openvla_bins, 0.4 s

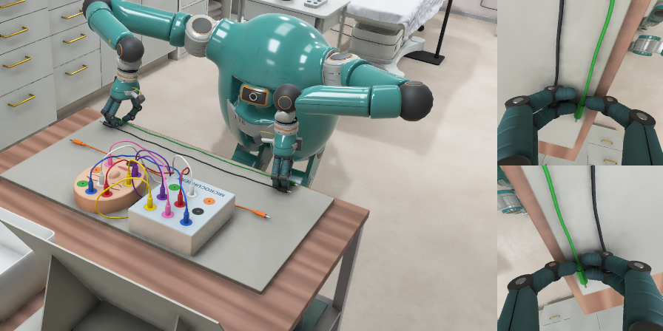R -372 -123 1834, -22 83 52, -67 26 -69, 8, tips 0 -13 129, 12 10 130, -12 14 130. L 92 47 1642, -2 91 42, 29 -40 87, 11, tips 0 15 128, 12 -13 130, -12 -12 131. Base. Camera 912, 9 -84 -53

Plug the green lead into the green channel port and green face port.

128 128 128 128 128 128 3 128 130 128 128 125 128 128 128 128 128 129 128 128 129 128 22 128 131 128 128 131 127 128 128 128 128 128 128
